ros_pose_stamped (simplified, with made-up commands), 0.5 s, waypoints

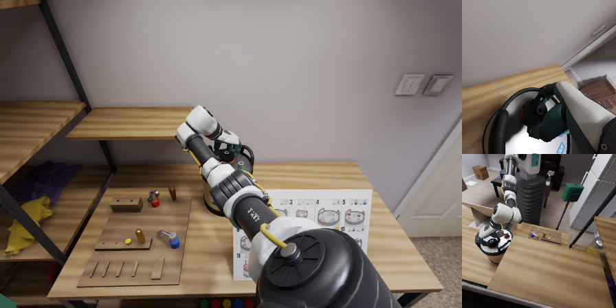R 446 -650 215, 0 1 -100, -43 -90 -1, 53, tips 15 12 124, 24 81 126, 6 80 126, -10 42 56, -22 41 51. Base. Head -56 38. Camera 43 -78 772, 44 -65 -62, -83 -56 0
pose: {position: {x: 0.4456, y: -0.6496, z: 0.2151}, orientation: {x: -0.975, y: 0.222, z: 0.001, w: 0.006}}
gripper: {position: 0.0534}
thumb: {thumb_x: 0.0154, thumb_y: 0.0122, thumb_z: 0.1242}
index: {index_x: 0.0239, index_y: 0.0813, index_z: 0.1257}
middle: {middle_x: 0.0057, middle_y: 0.0799, middle_z: 0.1260}
ring: {ring_x: -0.0100, ring_y: 0.0421, ring_z: 0.0563}
little: {little_x: -0.0217, little_y: 0.0413, little_z: 0.0508}
base: {forward: 0.0000, left: 0.0000, turn_left: 0.000}
head: {pan: -0.979, tilt: 0.663}

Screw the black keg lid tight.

pose: {position: {x: 0.4436, y: -0.6501, z: 0.2169}, orientation: {x: -0.975, y: -0.221, z: 0.001, w: 0.004}}
gripper: {position: 0.0630}
thumb: {thumb_x: 0.0147, thumb_y: 0.0072, thumb_z: 0.1242}
index: {index_x: 0.0239, index_y: 0.0842, index_z: 0.1251}
middle: {middle_x: 0.0056, middle_y: 0.0856, middle_z: 0.1256}
ring: {ring_x: -0.0101, ring_y: 0.0412, ring_z: 0.0576}
little: {little_x: -0.0210, little_y: 0.0403, little_z: 0.0518}
base: {forward: 0.0001, left: 0.0001, turn_left: 0.000}
